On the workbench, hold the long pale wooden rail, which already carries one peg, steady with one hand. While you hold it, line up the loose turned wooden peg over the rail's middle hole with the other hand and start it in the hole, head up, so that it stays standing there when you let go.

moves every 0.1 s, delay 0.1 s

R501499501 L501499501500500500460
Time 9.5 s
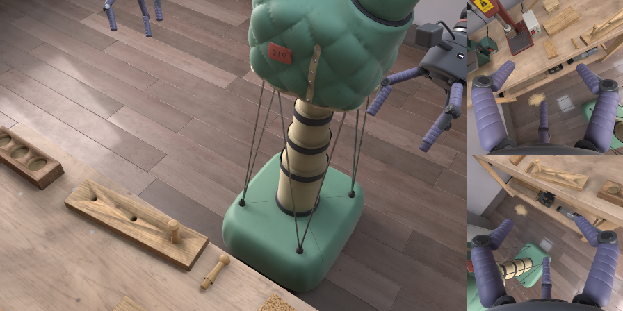C548 R452636463518563425410480462102e475523541 L563613361445565447424488563102e621515453

R499499495501499500500 L494500500500501498460
R496501485504497499500 L485503499499503495460
R492505472507494498500 L471510497499505490500
R488512459511491496500 L459519495499507485460
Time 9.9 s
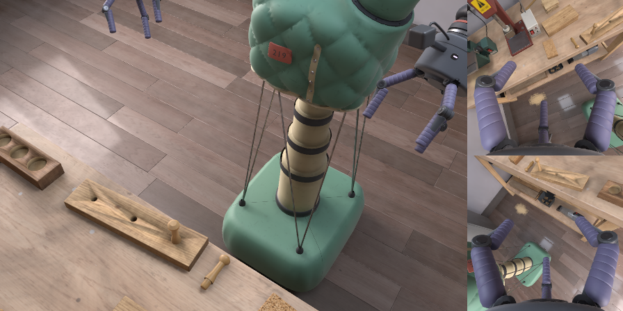C548 R452636460521565427411482459102e472523538 L559614361447567448425491565085e620515451

R484521449513489496500 L449532494499508482460
R480529440514489496500 L443543494499508480462
R478535433514491498500 L438553494498506480500
R476538427513494500500 L435559494497503481500
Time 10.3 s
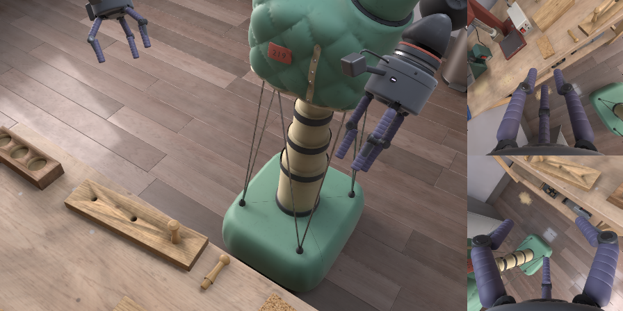C548 R445645442532574441416493447102e460532522 L542627358458577451430507571028e609520437

R476537422513497502500 L433562495495502485500
R476535419513500505500 L431564495493502488500
R478532419514502507500 L432563495491505492500
R480530420515503510500 L433561494489509495500
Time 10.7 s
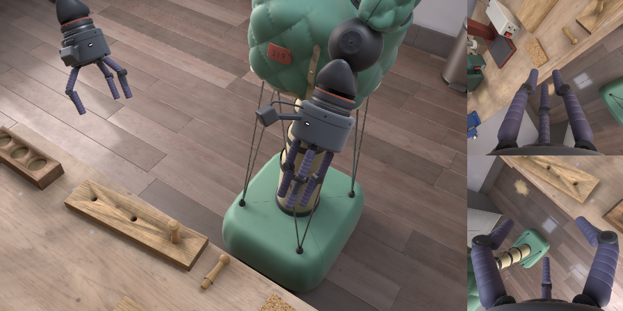C548 R437656417531583453417499443102e454546500 L520647356469579448435522573028e589536426

R483529426515503511500 L440558494488512498500
R486529435515503511500 L448555494488514500500
R491530449512503509500 L461549495489512501500
R495529465509502507500 L474541495492510501500
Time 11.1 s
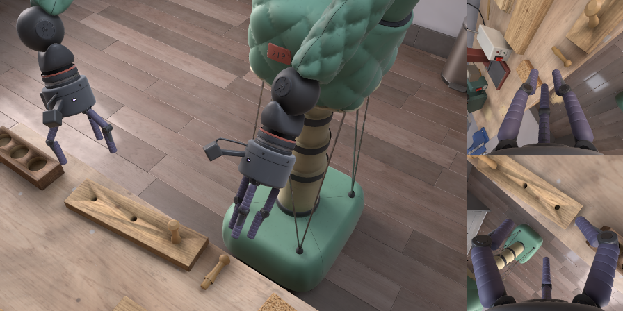C548 R432666396522592467416500445102e457562479 L502665353463574443445532577028e575557423

R499523480 L485529496495506501500
R500513491502501503500 L494516498
hold
R500500500
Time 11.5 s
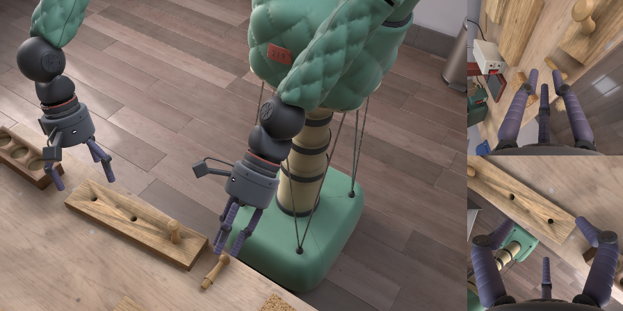C548 R432672390517594471416499446102e459569474 L498673352460571442449535578028e573566423

hold
hold
hold
hold
hold
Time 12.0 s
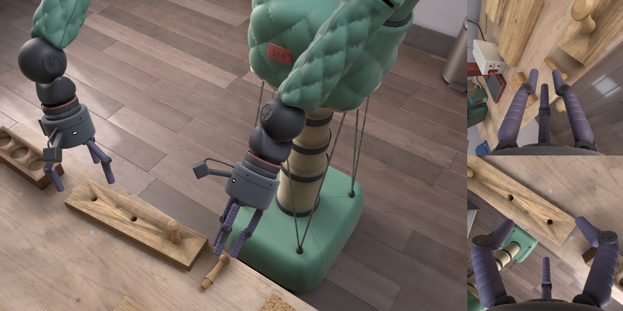C548 R432673390517594471416499446102e459570473 L498673352460571442449535579028e573566423

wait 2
R501497502 L501497501
R501496502
hold
L501497501
hold
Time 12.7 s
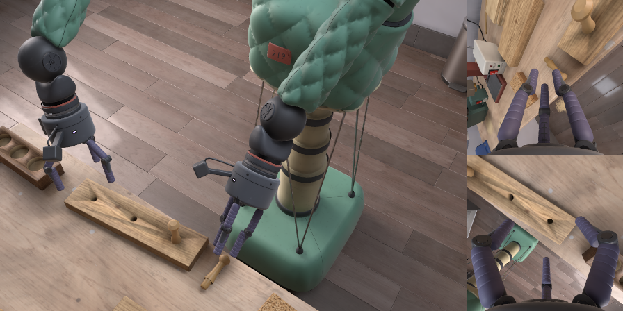C548 R432672390517594471416499446102e459569474 L498673352460571442449535579028e573566423

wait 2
R501508498 L498508498
R501518495501500500500 L494517495499501500500
R501526493 L492525493
R502527492 L492526492
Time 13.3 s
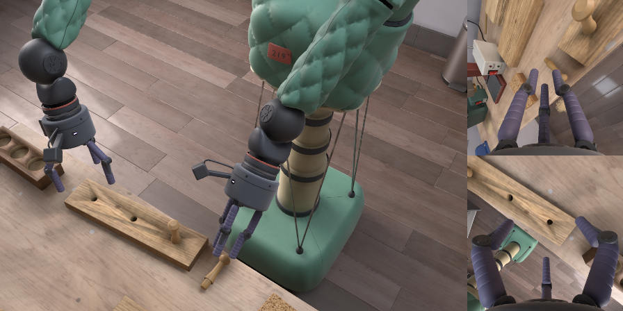C548 R432675390517594472416499446102e459574472 L497676351459571442449535579028e571570422

R502522494 L494523493
R504518496 L496518495
R503513497 L498513497
R503509498 L499508498
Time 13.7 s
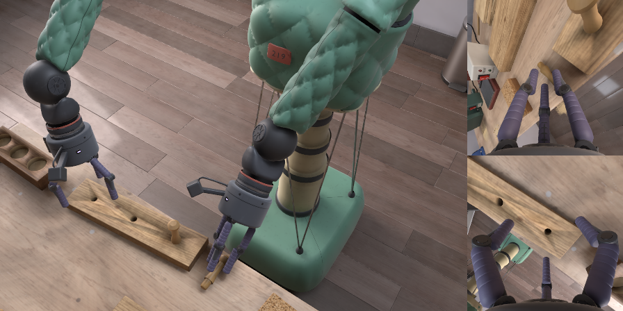C548 R432683387517594472416500446102e460580469 L495683349459571442450536579028e569577421

L499504499
L500501499
hold
hold
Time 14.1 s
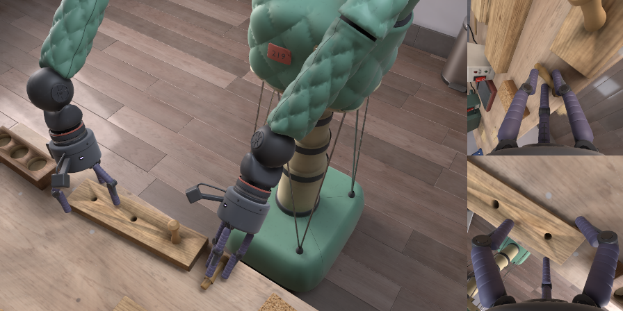C548 R433685387517594472416500446102e460581469 L495685348459571442450536579028e568578420

R501499501500500500460 L501499501500500500472
R501499501500500500460
R501498501500500500460
R501498501
R501498501500500500470
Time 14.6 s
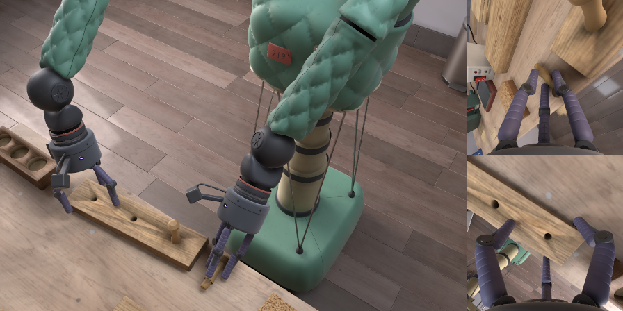C548 R432685387517594472416500446085e460581469 L495686348459571442450536579018e568579420

hold
hold
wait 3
L501494501500499501500
L500489501501497502500
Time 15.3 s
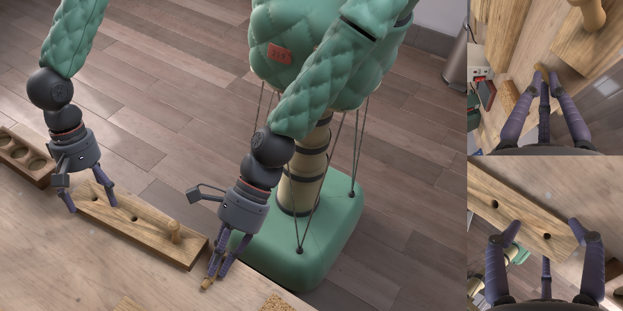C548 R432685387517595472416500447084e460581469 L495685348459571442450536579015e568578420

L500483502503493504500
L499479502505487506500
L497474504507481509500
L495470505509476512500
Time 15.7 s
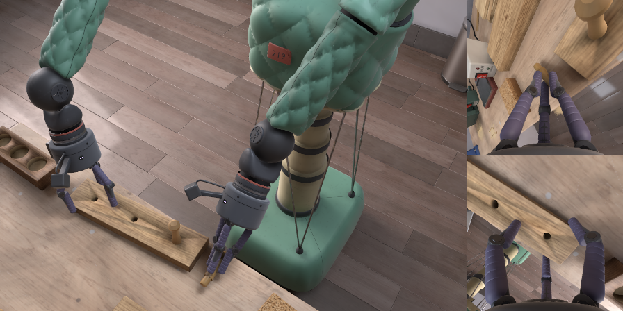C548 R432685387517595472416500446084e460581469 L494681348461571441441531575015e568574421

L492468508511471515500
L490466510513468519500
L486465513515465522500
L482465516518464525500
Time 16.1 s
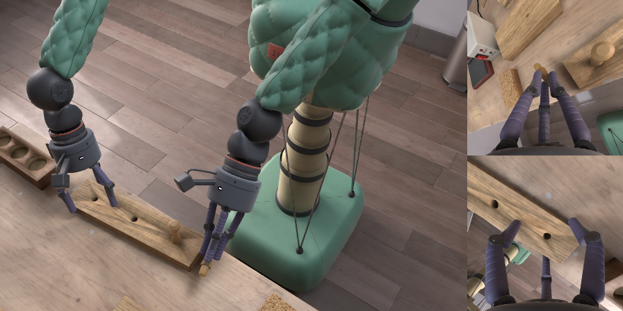C548 R433685387517595472416500447084e460582469 L492671350468572438417511555015e565566423

L477466519521463528500
L473469522524462531500
L469474525527462533500
L465478526530462535500
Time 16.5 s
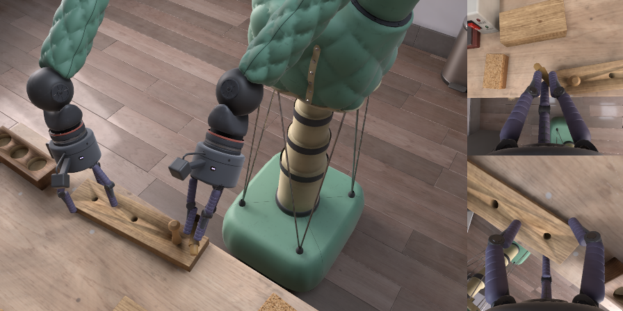C548 R433685387517595472416500447084e460582469 L484661356470576443405474516015e562559426

L463485528532462535500
L461491528534462535500
L462499528534462535500
L463505527534463534500
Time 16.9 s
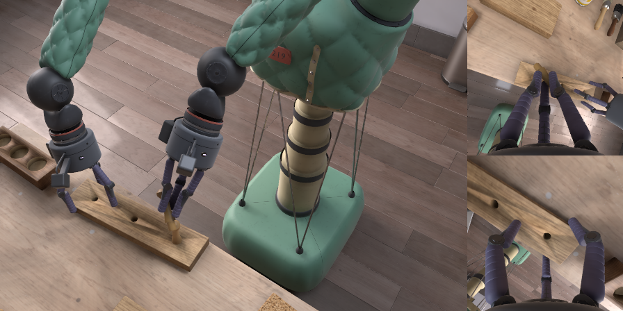C548 R433685387517595472415500447084e460581469 L473657364461581456425445465015e559557426

L466511524533464532500
L469515521532466529500
L474519518529468526500
L479521515526471523500
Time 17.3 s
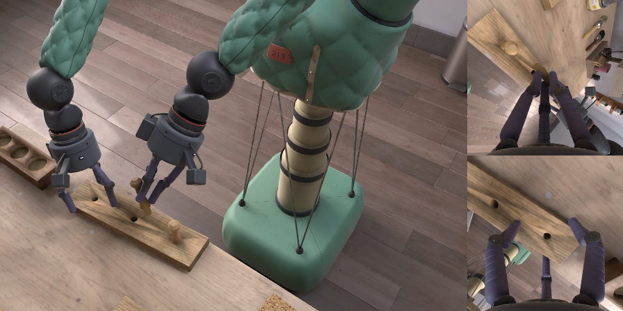C548 R433685387517595472415500447084e460581469 L461661372449580467467447422015e555562426

L486522512521476519500
L490521508517481515500
L495518505511488510500
L497515503
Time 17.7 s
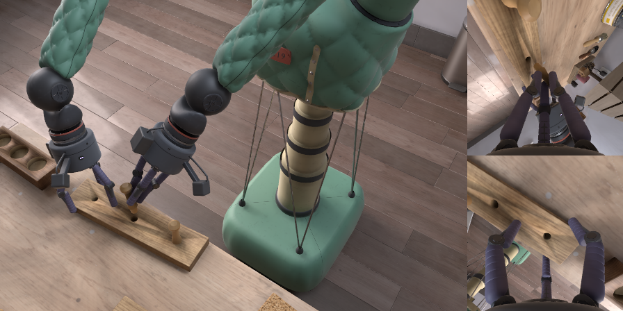C548 R433685387517595472416500447084e460582469 L456668375441576471498463407015e553569426

hold
L501504502
hold
hold
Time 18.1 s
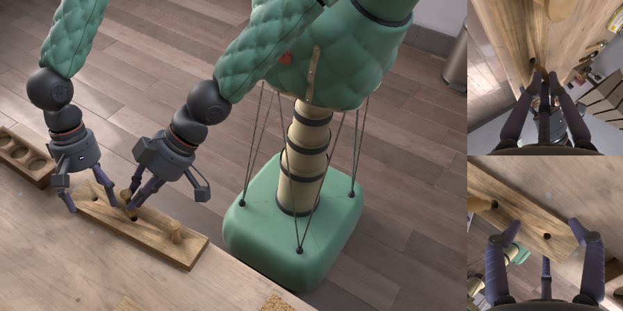C548 R432685387517595472416500446084e460582469 L456671376440575471503466406015e553571426

L501499501
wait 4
L502501501
L502504501499499501500
L502507501
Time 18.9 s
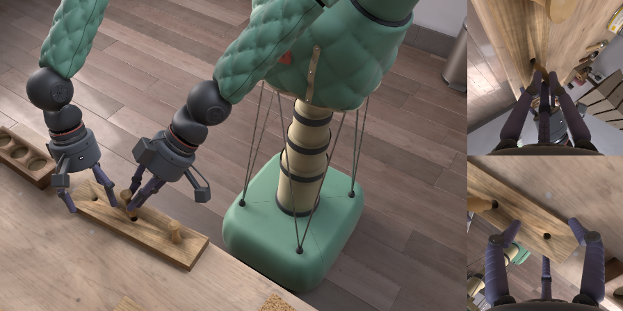C548 R432685387517595472416500446084e460582469 L456672375440575471503466406015e553572426

L502508501
L501507500
L501507501
L501508501
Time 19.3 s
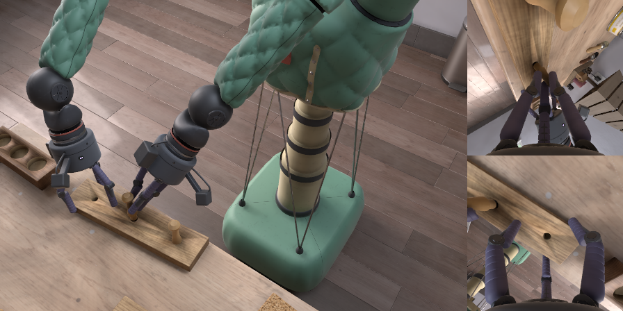C548 R432685387517595472416500446084e460582469 L456675375440574470504466406015e553575427

L501509501
L501510501
L502512501
L502512502
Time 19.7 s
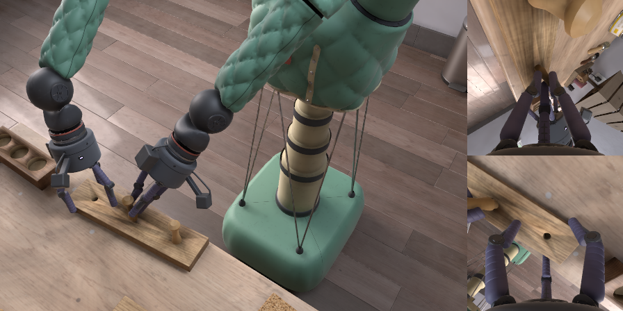C548 R432685387517595472415500447084e460582469 L456676375439573470504465406015e553577427

L502509502
L502505502
L502502502
L502499502
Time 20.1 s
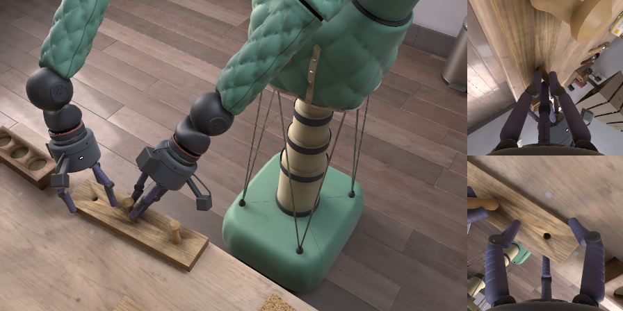C548 R432685387518595473415500447084e460582469 L456677375439573470504465406015e553578427

L502498502
L502497502
hold
hold
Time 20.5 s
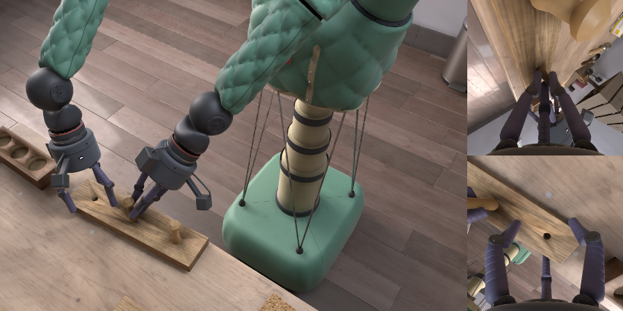C548 R432685387518595473415500447084e460582469 L456677375439574470504465406015e553577427

hold
L501497501500501500521
hold
hold
hold
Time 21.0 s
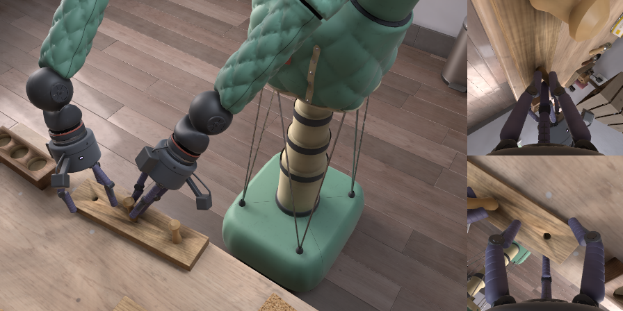C548 R433685387517595473416500446084e460582469 L456677375440574471504466406015e553577427

hold
hold
hold
hold
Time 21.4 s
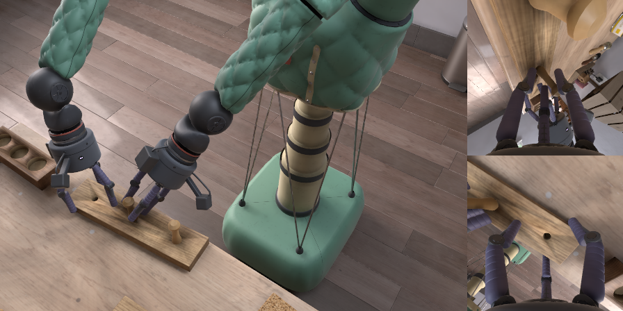C548 R433685387518595473416500447084e460582469 L456677375439574471503466406036e553576426

L504496502
L508491504
R501499500499500500514 L514483507
L521474511
L528467515
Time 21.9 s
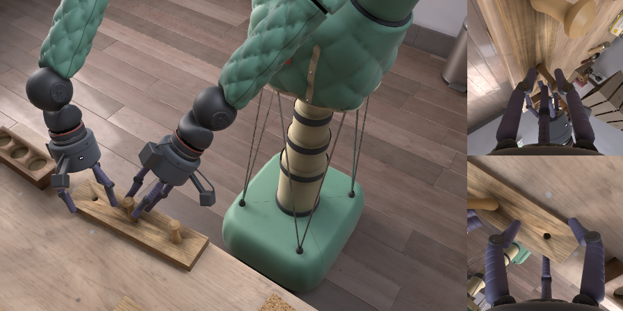C548 R433685387518595473416500446086e460582469 L459673377439574471503465406036e556573428

L534462518
R501496501499500501500 L538462521
R501493502 L539464522
R499485505 L538469523500500500500
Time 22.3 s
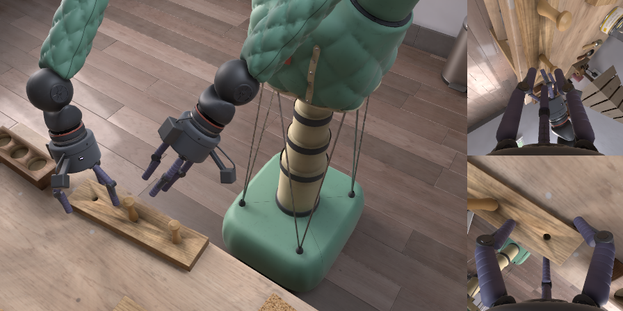C548 R433685387517594472416500446098e460581469 L470662382439574470504465406036e567562434

R497474509 L536474523
R497462516 L533480522
R499453524 L528486519
R503451532 L520491515
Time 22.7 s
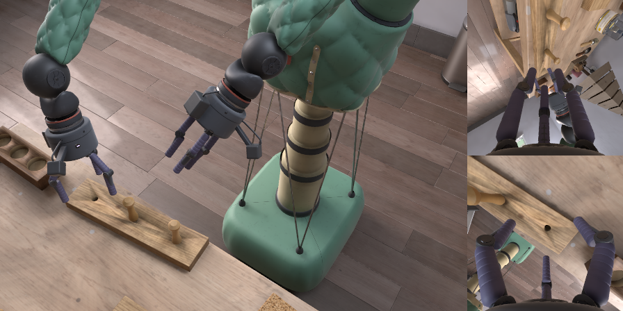C548 R432676391517594472416499446098e459572473 L480655389439574470504465406036e577555440

R507453538 L512495509
R511462539
R512471535
R511482526
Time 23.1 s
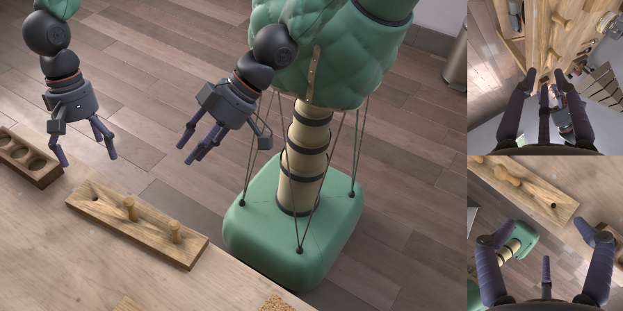C548 R434663402517594471415499447098e458555483 L483654391439574470504465406036e580554442

R508490516
hold
hold
hold
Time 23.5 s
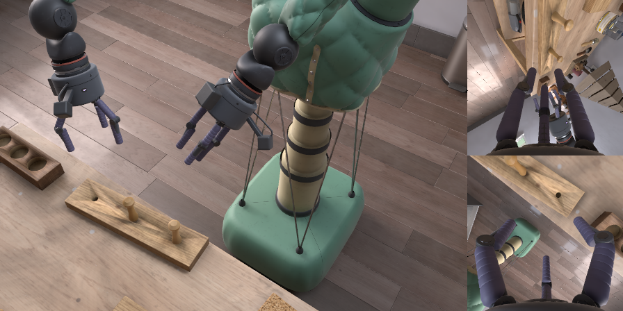C548 R436661406517594472416499447098e459551486 L483654391439574471503465406036e580554442

hold
hold
hold
hold
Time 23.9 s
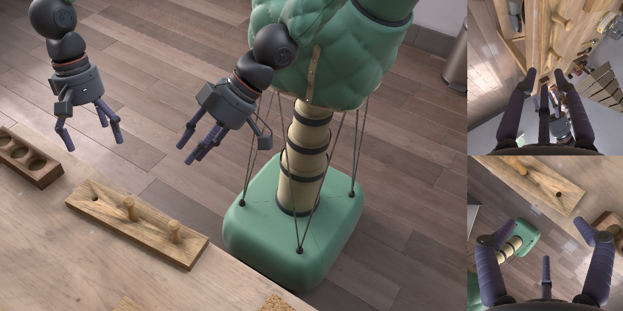C548 R436661406517594472416499446098e459551486 L483654391439574471503465406036e580554442

hold
hold
hold
hold
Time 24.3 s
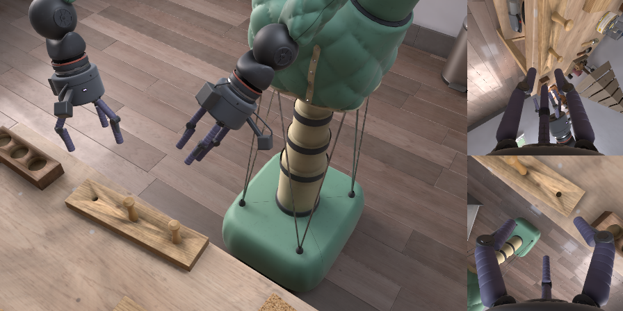C548 R436661406517594472416499446098e459551486 L483654391439574471503465406036e580554442

done
